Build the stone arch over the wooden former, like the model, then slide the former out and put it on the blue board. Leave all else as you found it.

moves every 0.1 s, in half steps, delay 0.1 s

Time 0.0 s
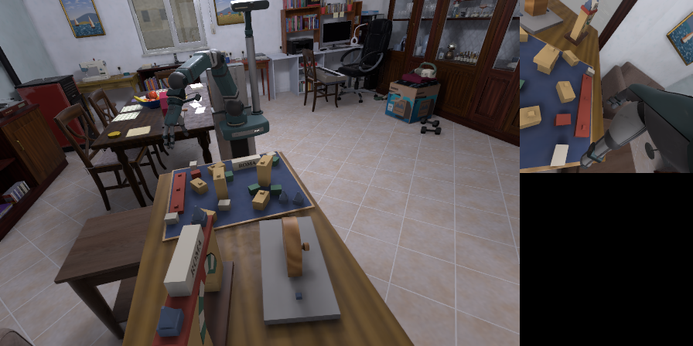C532 R404602493500600500470500405096t515488623i521606624m504606625e436542606

hold
R500498500
R500492500e500492500
R500482500e500482500
R500474500e500472500
R500468500e500466500
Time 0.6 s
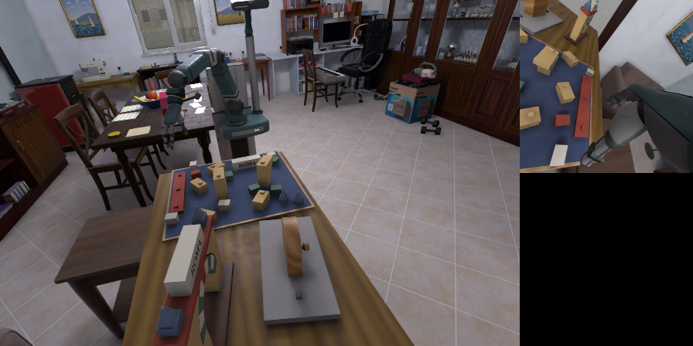C532 R404599493500600500470500405096t515488623i521606624m504606625e436541606

R500460500e500462500
R500452500e500460500
R500450500e500458500
R500452500e500458500
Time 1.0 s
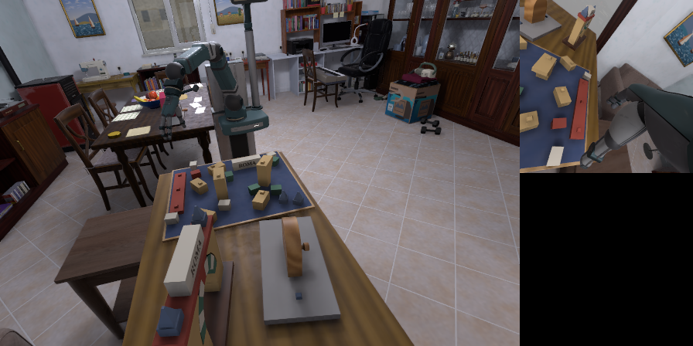C532 R404591493500600500470500405096t515488623i521606624m504606625e436533606

R500458500e500458500
R500460500e500458500
R500460500e500458500
R500458500e500458500
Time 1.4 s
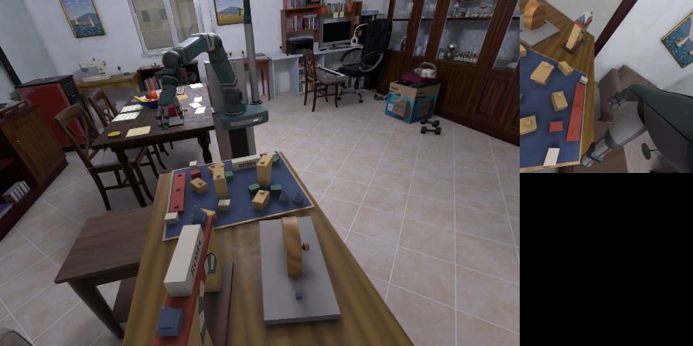C532 R404580493500600500470500405096t515488623i521606624m504606625e436521606

R500456500e500458500
R500460500e500458500
R500460500e500458500
R500460500e500458500
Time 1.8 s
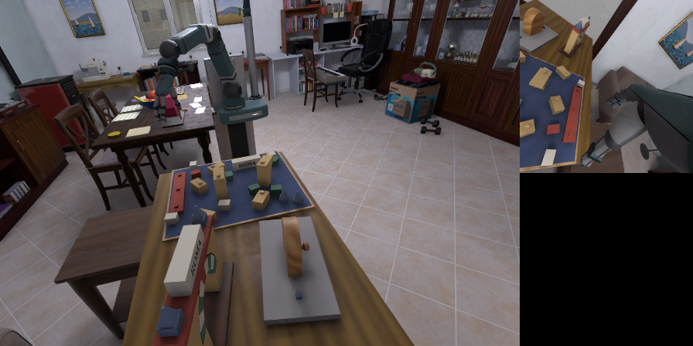C532 R404572493500600500470500405096t515488623i521606624m504606625e436514606

R500456500e500458500
R500458500e500458500
R500458500e500458500
R500460500e500458500
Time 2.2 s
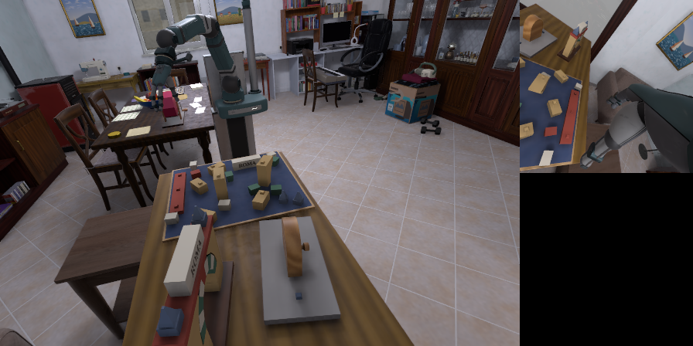C532 R404562493500600500470500405096t515488623i521606624m504606625e436505606

R500460500e500458500
R500458500e500458500
R500458500e500458500
R500458500e500458500
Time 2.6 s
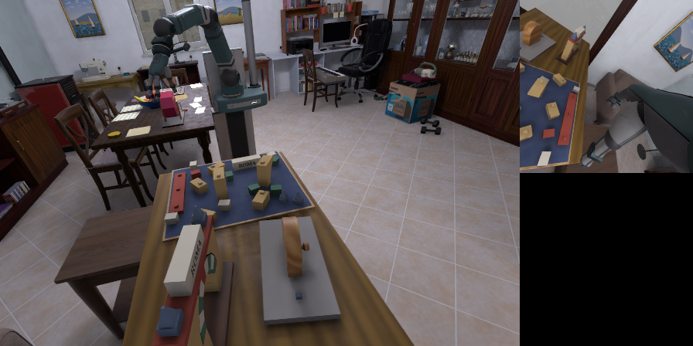C532 R404553493500600500470500405096t515488623i521606624m504606625e436496606

R500458500e500458500
R500458500e500458500
R500458500e500458500
R500458500e500458500
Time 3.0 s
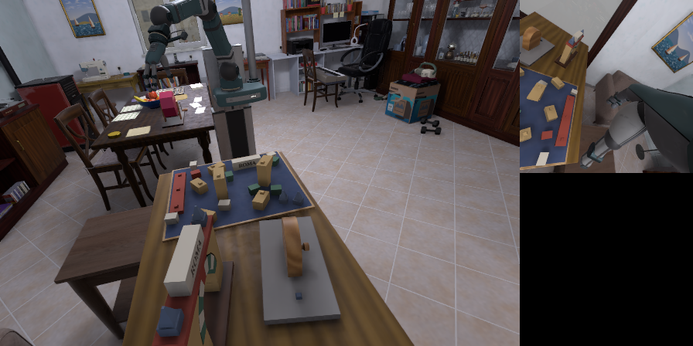C532 R404544493500600500470500405096t515488623i521606624m504606625e436487606

R500460500e500458500
R500460500e500458500
R500462500e500458500
R500468500e500458500
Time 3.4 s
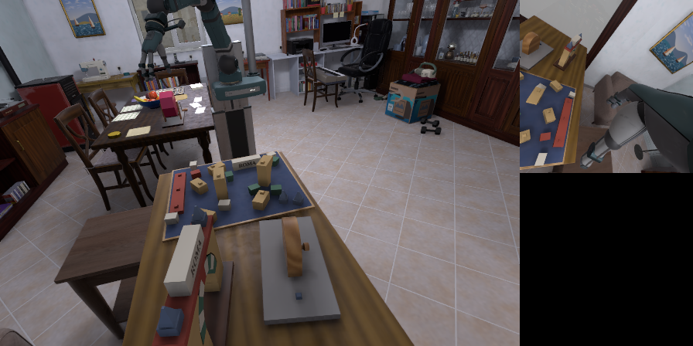C532 R404534493500600500470500405096t515488623i521606624m504606625e436475606

R500476500e500466500
R500484500e500480500
hold
hold
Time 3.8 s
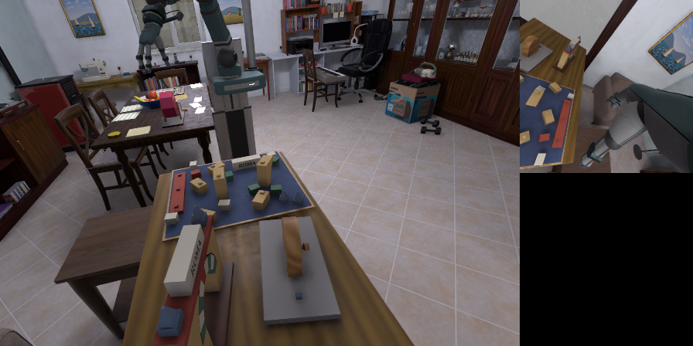C532 R404530493500600500470500405096t515488623i521606624m504606625e436470605

hold
hold
hold
R511490504504494501500
R525478508510490502500
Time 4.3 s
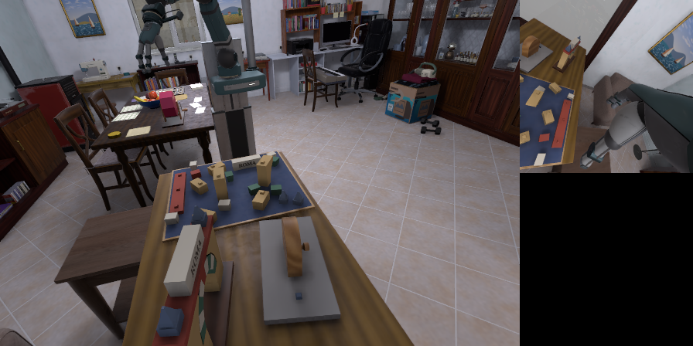C532 R404529493500600500470500405096t515488623i521606624m504606625e436470605

R536470512514486501500
R540464514518482503500
R545460518520478504500
R546460519520478504500
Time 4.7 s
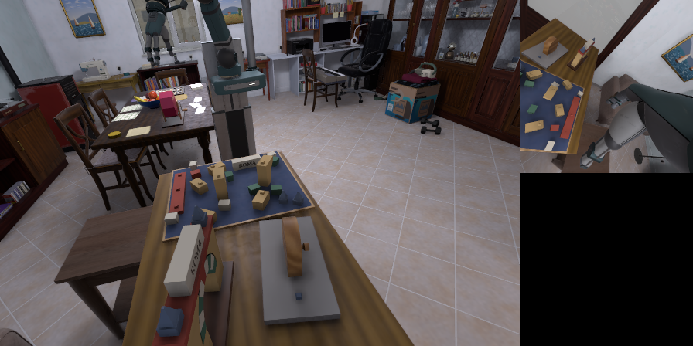C532 R413521497496599513484513402096t515488623i521606624m504606625e438471604

R542462519518480503500
R538466517516482502500
R533472515514484501500
R528476511513486501500
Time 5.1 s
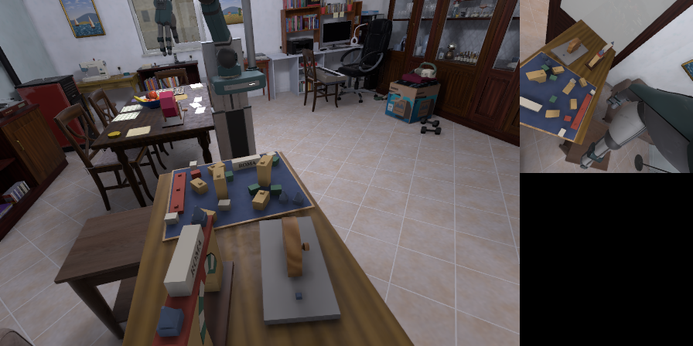C532 R420515501492597523496523403096t515488623i521606624m504606625e439471603

R522482509511488500500
R516486509508492501500
R509490506504496500500
hold
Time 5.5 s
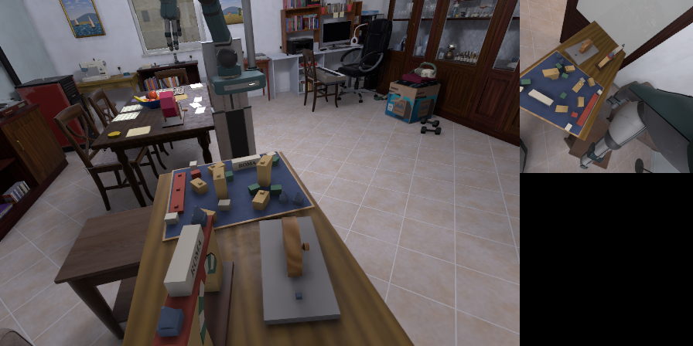C532 R424511503490595529504530405096t515488623i521606624m504606625e440473600

hold
hold
R500504500
R500514500e500514500
R500528500e500530500
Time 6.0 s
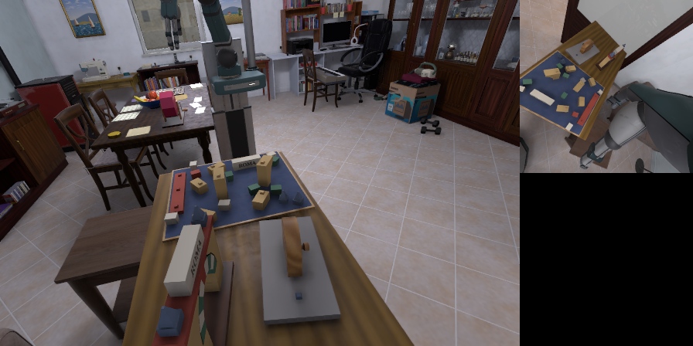C532 R424511503490595530504530405096t515488623i521606624m504606625e440473600

R500540500e500540500
R500550500e501540503
R500548500e501540503
R500542500e500540500
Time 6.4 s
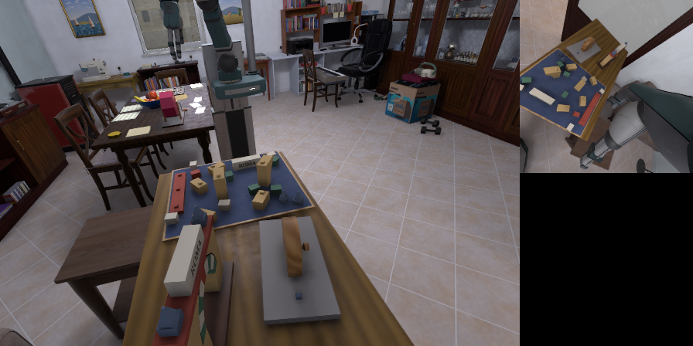C532 R424520503490595530504530405096t515488623i521606624m504606625e440480600

R500538500e500540500
R500538500e500540500
R500542500e500540500
R500540500e500540500
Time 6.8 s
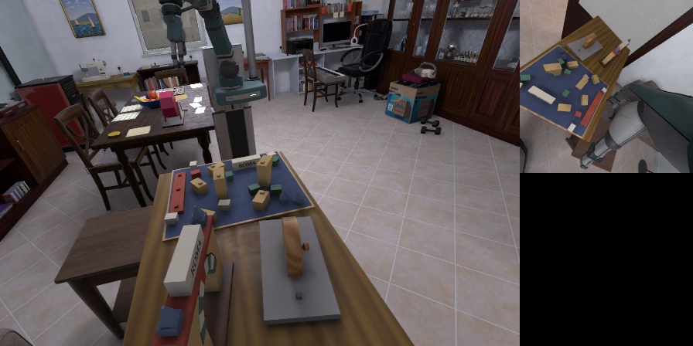C532 R424529503490595530504530405096t515488623i521606624m504606625e440489600

R500538500e500540500
R500536500e500540500
R500538500e500540500
R500532500e501542498
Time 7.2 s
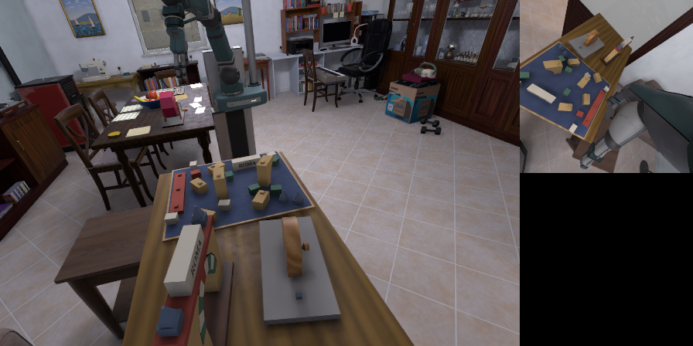C532 R424537503490595530504530405096t515488623i521606624m504606625e440498600

R500518500e499534497
R500506500
hold
hold
